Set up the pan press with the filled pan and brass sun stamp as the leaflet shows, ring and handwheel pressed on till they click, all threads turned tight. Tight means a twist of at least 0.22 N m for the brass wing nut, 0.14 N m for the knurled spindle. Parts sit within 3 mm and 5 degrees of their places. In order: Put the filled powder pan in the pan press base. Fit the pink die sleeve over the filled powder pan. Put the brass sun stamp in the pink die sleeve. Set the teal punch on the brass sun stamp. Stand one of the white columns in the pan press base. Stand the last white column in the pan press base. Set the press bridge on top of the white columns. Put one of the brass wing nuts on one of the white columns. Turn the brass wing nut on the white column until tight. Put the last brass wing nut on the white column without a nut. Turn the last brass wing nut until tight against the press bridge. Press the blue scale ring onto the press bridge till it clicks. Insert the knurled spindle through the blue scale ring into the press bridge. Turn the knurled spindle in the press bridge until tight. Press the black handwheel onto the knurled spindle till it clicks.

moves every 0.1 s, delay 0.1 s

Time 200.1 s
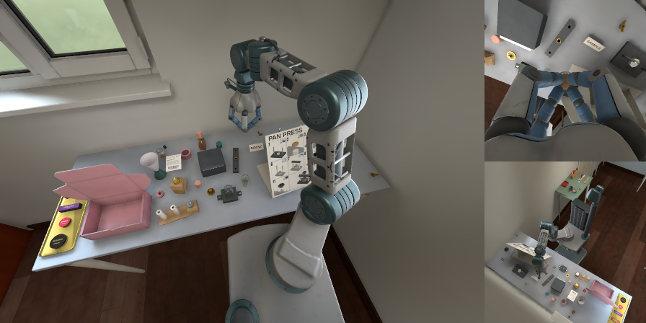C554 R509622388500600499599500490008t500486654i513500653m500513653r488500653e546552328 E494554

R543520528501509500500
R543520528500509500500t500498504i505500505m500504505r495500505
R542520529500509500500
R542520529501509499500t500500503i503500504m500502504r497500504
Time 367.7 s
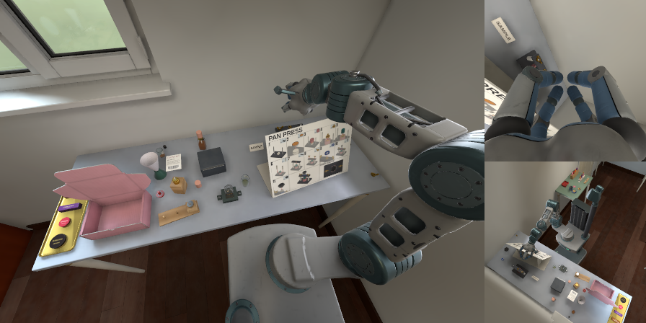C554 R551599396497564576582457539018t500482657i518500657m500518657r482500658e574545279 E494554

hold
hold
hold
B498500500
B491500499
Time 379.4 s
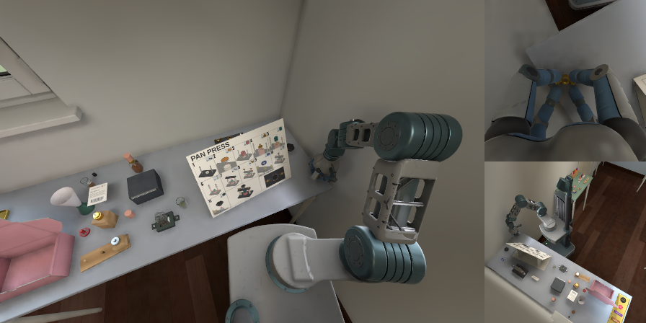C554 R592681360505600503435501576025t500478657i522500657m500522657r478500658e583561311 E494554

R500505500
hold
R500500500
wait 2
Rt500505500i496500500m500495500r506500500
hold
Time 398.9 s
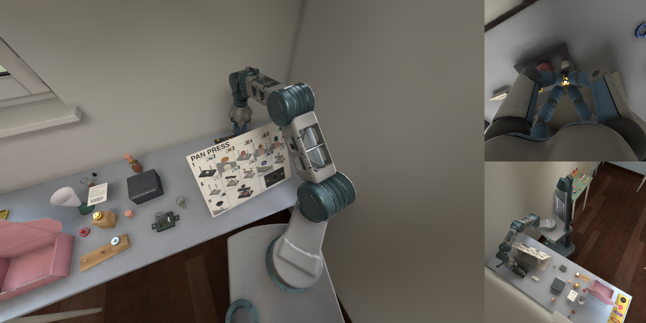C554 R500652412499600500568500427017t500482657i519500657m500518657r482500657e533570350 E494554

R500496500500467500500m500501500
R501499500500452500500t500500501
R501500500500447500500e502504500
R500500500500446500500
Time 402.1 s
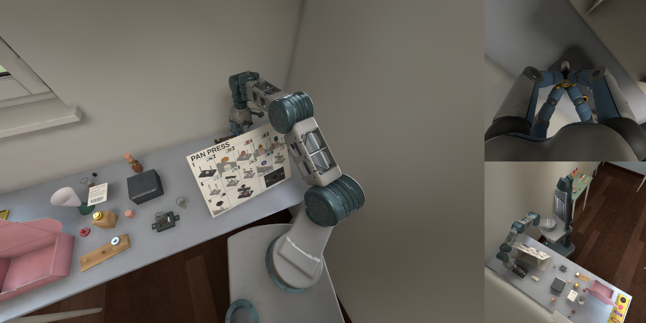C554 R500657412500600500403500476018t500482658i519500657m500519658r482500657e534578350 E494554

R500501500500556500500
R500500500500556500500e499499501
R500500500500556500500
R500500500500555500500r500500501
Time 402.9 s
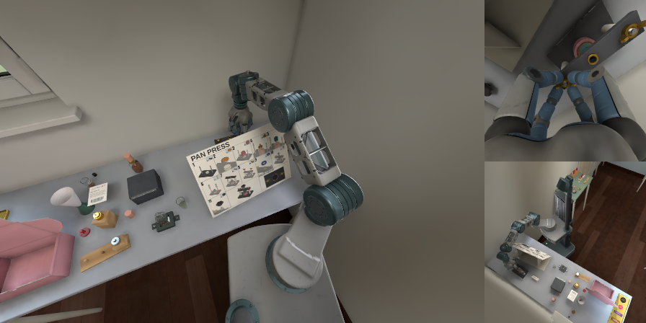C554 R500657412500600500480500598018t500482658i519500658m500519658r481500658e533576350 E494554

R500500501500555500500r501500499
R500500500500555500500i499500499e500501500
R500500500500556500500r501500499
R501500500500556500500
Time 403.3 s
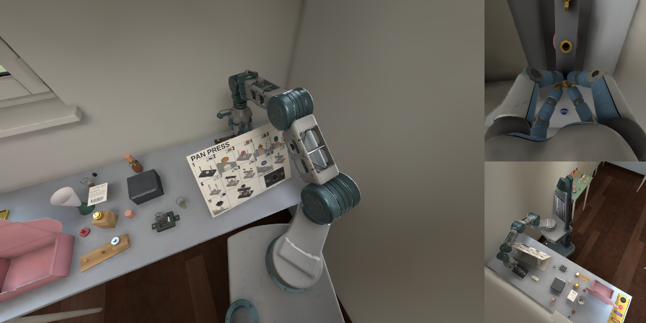C554 R500657412500600500557500582018t500482658i518500657m500519658r481500658e533575350 E494554

R500500500500556500500
R500500500500556500500r502500499
R500499500500555500500e501499499
R500499500500555500500
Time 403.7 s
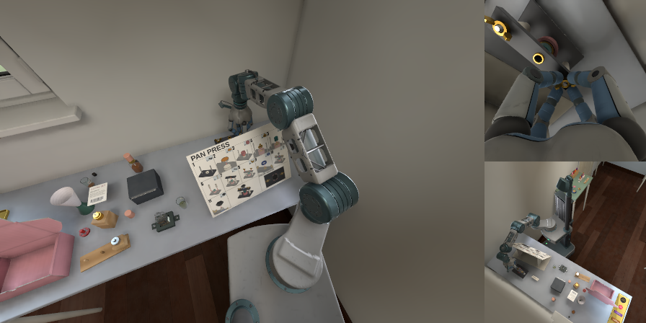C554 R500657412500600500599500515018t500482658i518500657m500519658r481500658e533574351 E494554

R500500500500556500500
R500500500500556500500
R500500500500555500500
R500500500500543500500r502500499e500499500
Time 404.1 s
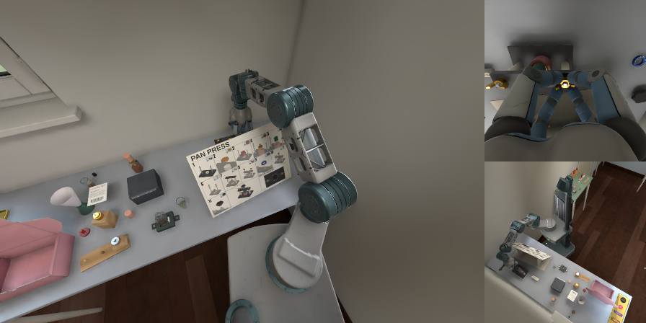C554 R500657412500600500580500439018t500482658i518500657m500519658r481500657e532572351 E494554

R500500500500522500500r503500499
R500499500
hold
hold
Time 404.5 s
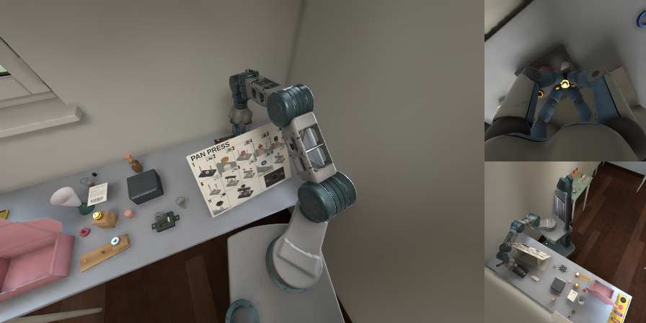C554 R500657412500600500558500419018t500482658i518500657m500519658r481500657e532572351 E494554

R500494500i500500499
R500488500
R500486500
R500488500500497500500
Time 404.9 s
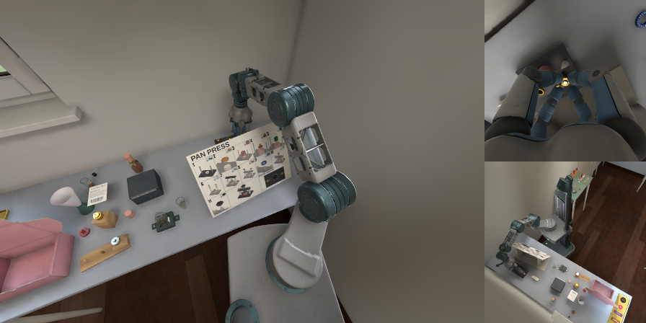C554 R500653412499600500559500419018t500482658i518500657m500519658r483500657e533571350 E494554

R500494500500479500500i500500501r499500500
R500498500500459500500
R500500500500448500500e501504500
R500500500500446500500r499500501
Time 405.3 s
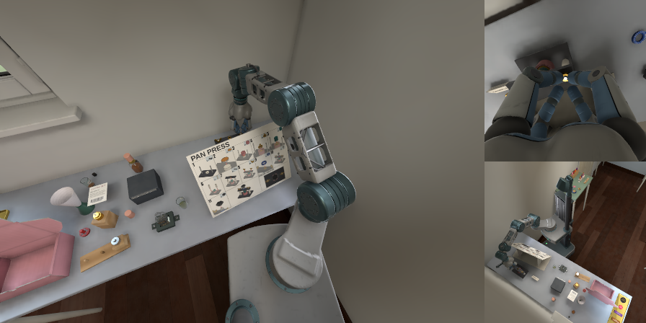C554 R500651412500600500585500448018t500482658i518500657m500519658r482500657e533571350 E494554

R500500500500446500500
R501500500501446500500
R501500500500446500500e502504499
R501500500500446500500
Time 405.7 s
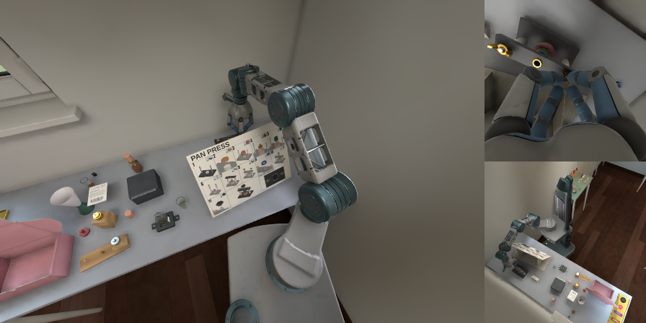C554 R500651412500600500597500523018t500482658i518500658m500519658r481500658e533572350 E494554

R499500500500446500500
R500500500500446500500
R500500500500446500500e502506500
R500500500500446500500
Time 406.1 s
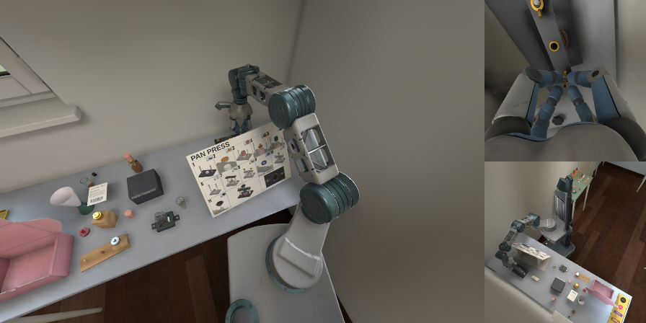C554 R500651412500600500552500585018t500482658i518500658m500519658r481500658e534573350 E494554

R500500500500446500500
R500500500500446500500
R500500500500446500500
R500500500500446500500e501504500
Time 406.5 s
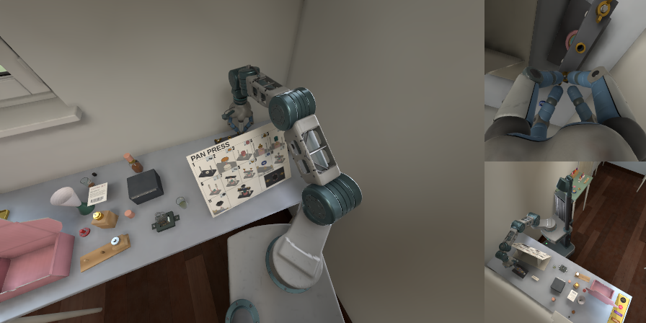C554 R500651412500600500476500597018t500482658i518500658m500519658r481500658e534574350 E494554

R500500500500446500500
R500500500500446500500
R500500500500446500500
R500500500500446500500
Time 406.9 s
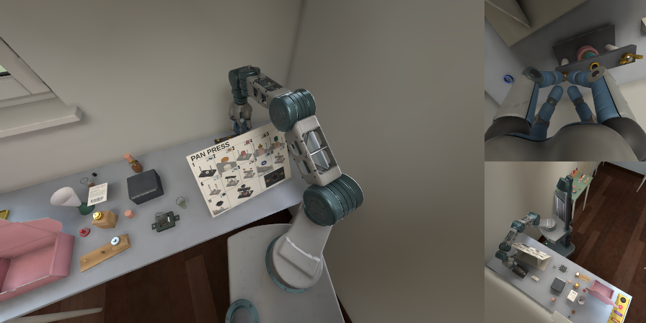C554 R500651412499600500410500544018t500482658i518500658m500519658r481500658e534575350 E494554

R500500500500446500500e501505500
R500500500500446500500
R500500500501446500500
R500501500501450500500
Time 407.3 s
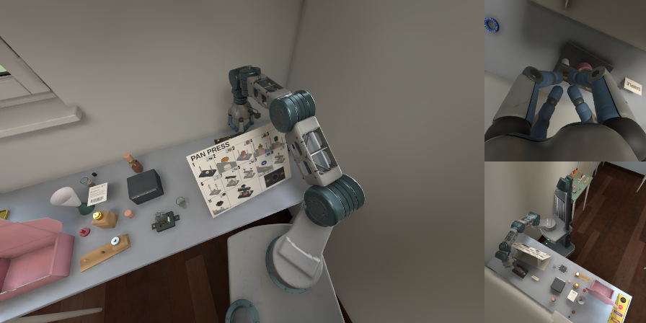C554 R500651412499600500403499476018t500482658i518500658m500519658r481500658e535576350 E494554

R500507500500468500500
R500512500500487500500
R500513500
R500510499500504500500
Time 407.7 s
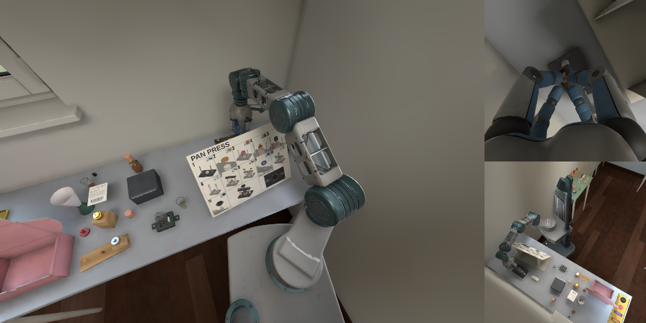C554 R500655412499600500419500441018t500482658i518500658m500519658r481500658e535577350 E494554

R500507500500522500500e500506501
R500503500500542500500
R500500500500552500500m500499500
R500499500500553500500
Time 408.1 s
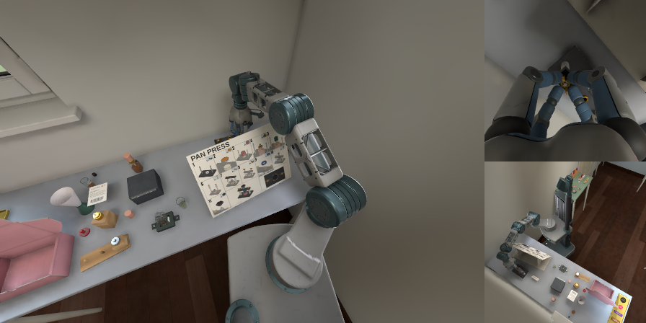C554 R500657412499600500401500487019t500482658i518500658m500519658r481500658e534578350 E494554

R500500500500553500500
R500500500500554500500e499500501
R500500500499554500500t500500499
R500500500499554500500m500498499
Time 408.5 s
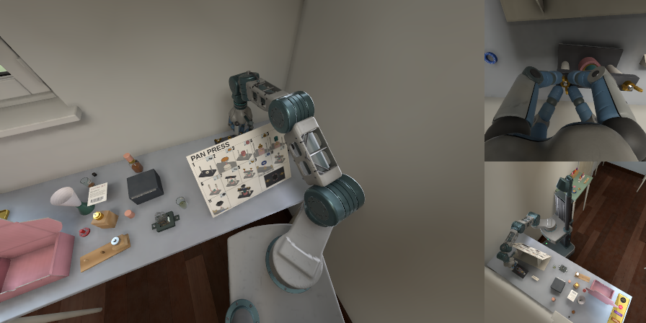C554 R500657412500600500415500552019t500481658i518500658m500519658r481500658e534577350 E494554

R500500500500553500500
R500499500500553500500e500499500
R500499500500554500500
R500500500500554500500
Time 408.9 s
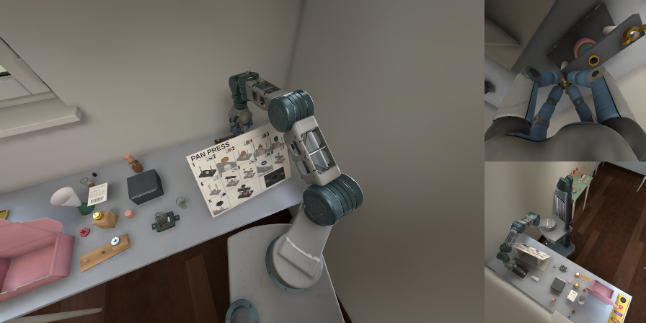C554 R500657412500600500485500599019t500481657i518500658m500519658r481500658e534576350 E494554

R500500500500554500500
R500499500500553500500t500501500e500499500
R500499500500553500500
R500500500500554500500
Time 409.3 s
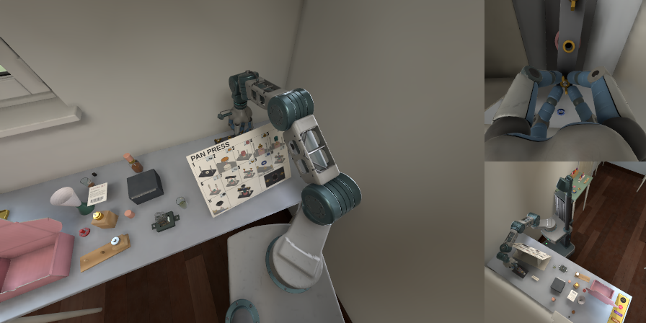C554 R500657412500600500550500586019t500481657i518500658m500518658r481500658e533575350 E494554

R500500500500554500500
R500500500500553500500e500499500
R500500500500553500500t500502500
R500500500500554500500
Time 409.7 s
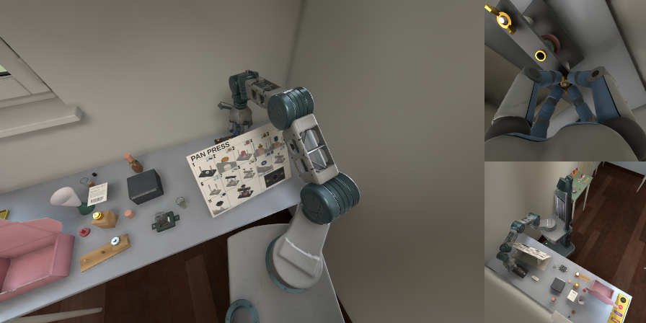C554 R500657412500600500599500517018t500481658i518500658m500518658r481500658e533574351 E494554

R500500500500554500500
R500499500500554500500e500499500
R500499500500553500500t500501499
R500500500500550500500
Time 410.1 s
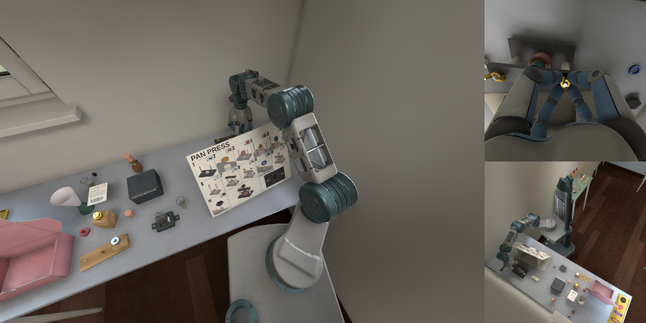C554 R500657412500600500587500451018t500482658i518500658m500519658r481500658e533573351 E494554

R500500500500532500500
hold
R500500500500502500500
hold
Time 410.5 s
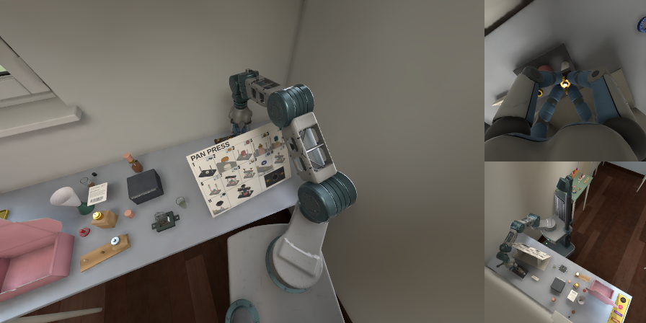C554 R500657412499600500563500422018t500482657i518500658m500519658r481500658e533572351 E494554

hold
R500494500t500500499
R500488500t500500499
R500486500t500500501
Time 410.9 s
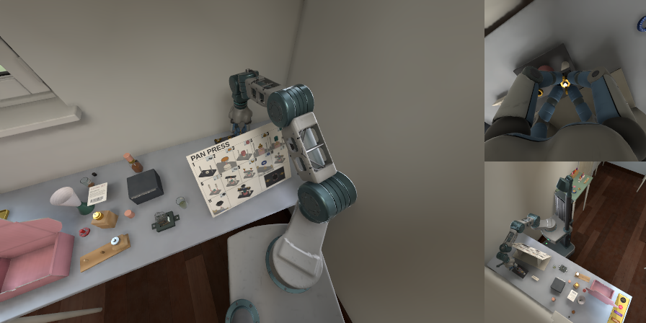C554 R500654412499600500562500422018t500482657i518500658m500519658r481500658e533571350 E494554

R500488500500496500500t500500501
R500494500500478500500m500501500
R500498500500459500500m500501500e502504500
R500500500500449500500
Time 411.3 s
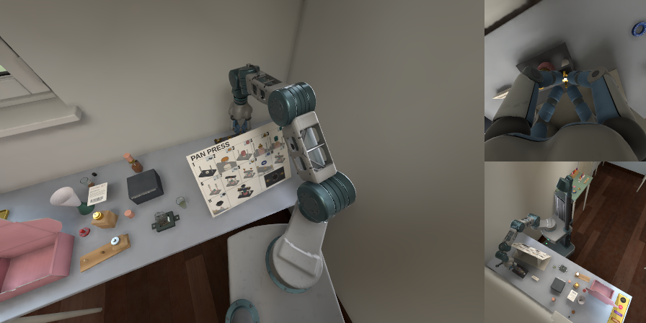C554 R500651412499600500577500437017t500482658i518500658m500518657r481500658e533571350 E494554

R500500500500446500500
R500500500500445500500
R500500500500446500500
R500500500500446500500e502506499
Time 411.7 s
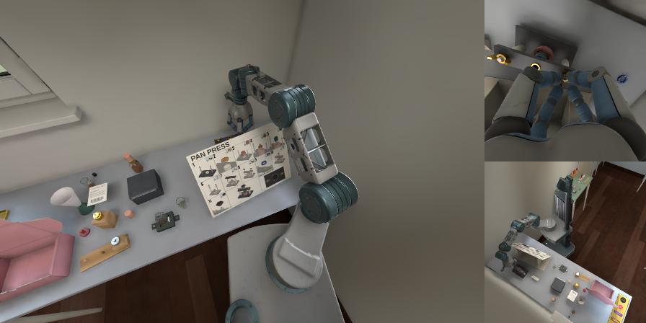C554 R500652412500600500600500509018t500482658i518500658m500518657r481500658e533572350 E494554

R500500500500446500500
R501500500500446500500
R500499500500446500500
R500500500500446500500
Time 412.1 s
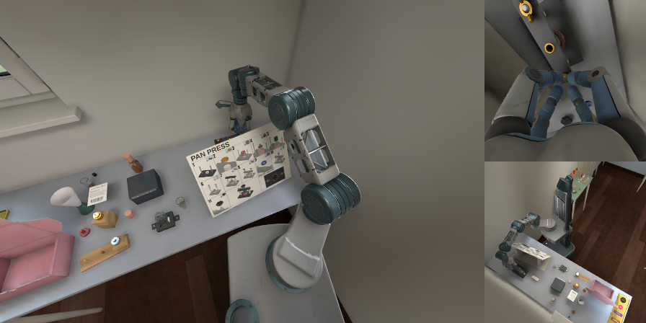C554 R500652412500600500564500577018t500482658i518500658m500518657r481500658e534574350 E494554

R500500500500446500500e501505500
R500500500500446500500
R500500500500446500500
R500500500500446500500
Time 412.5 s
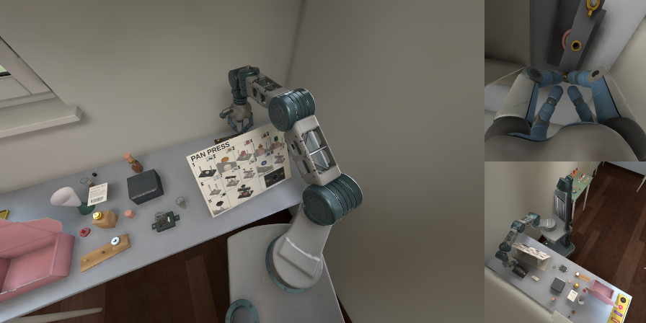C554 R500652412500600500491500600018t500482658i518500658m500519657r481500658e534575350 E494554

R500500500500446500500
R500500500500446500500e501505500
R500500500500446500500
R500500500500446500500
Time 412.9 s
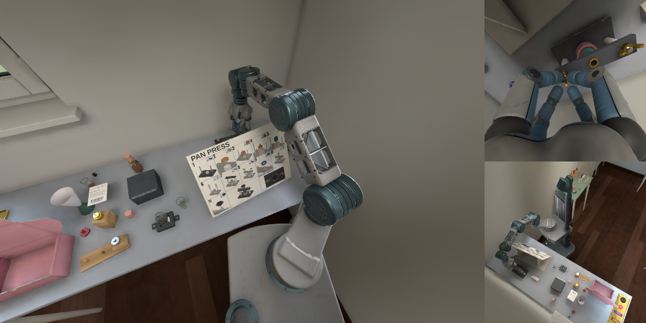C554 R500652412500600500417500556018t500482658i518500658m500519657r481500658e534576350 E494554

R500500500500446500500
R500500500500446500500e501504500
R500500500500446500500
R500500499500446500500
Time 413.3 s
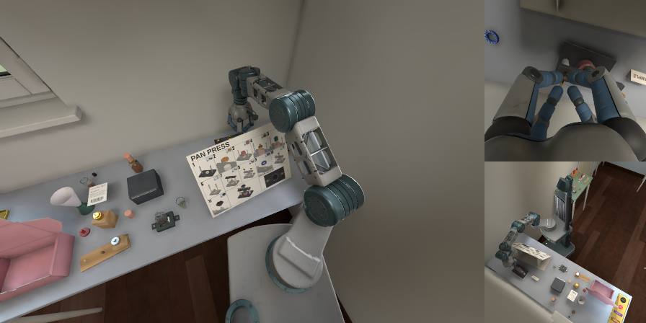C554 R500652412500600500400500491018t500482658i518500658m500519657r481500658e535577350 E494554

R500501500500450500500
R500506500500468500500
R500512500
R500513500500498500500
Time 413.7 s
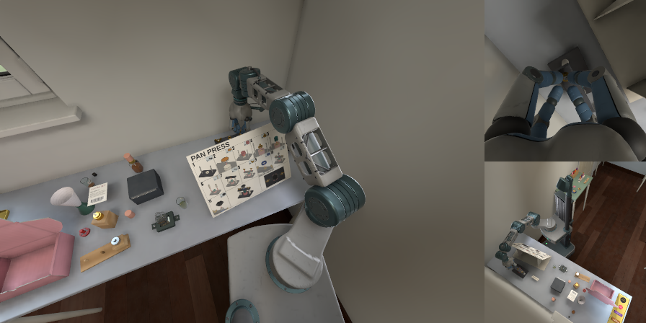C554 R500653412500600500422499438018t500482658i518500658m500519657r481500658e534578350 E494554

R500511500501503500500
R500506500500522500500e501503499
R500502500500542500500e500501500
R500500500500552500500
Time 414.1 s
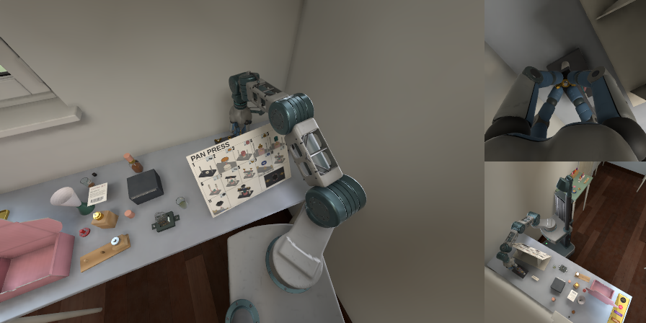C554 R500657412500600500411500455018t500482658i519500658m500519657r481500658e534579350 E494554

R500500500500553500500r501500499
R500500500500553500500e500500500
R500500500500554500500
R500500500500554500500
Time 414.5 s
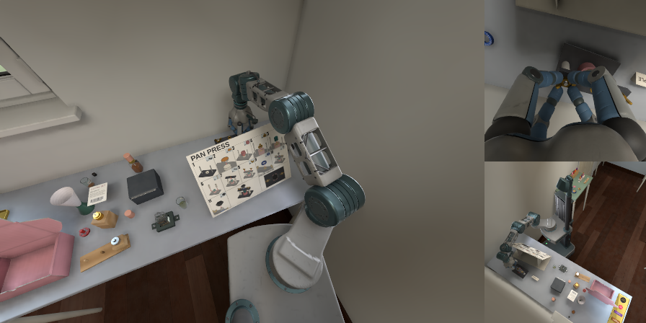C554 R500657412500600500408500539018t500482658i519500658m500519657r481500657e534578350 E494554

R500500500500554500500
R500500500500553500500e500501500
R500500500500553500500
R500500500500554500500i499500499
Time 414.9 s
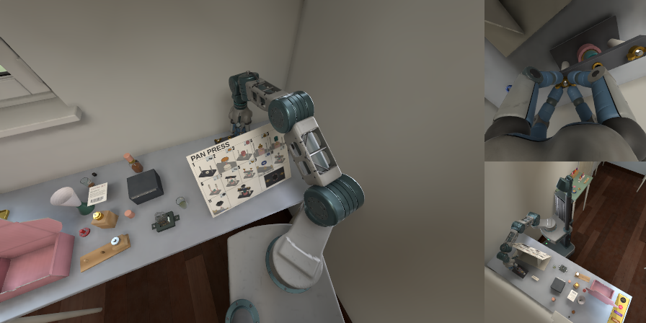C554 R500657412500600500453500588018t500482658i519500658m500519657r481500657e534577350 E494554

R499500501500554500500
R499500501500553501500
R500500500500553501500
R501500500500554500500e500499500
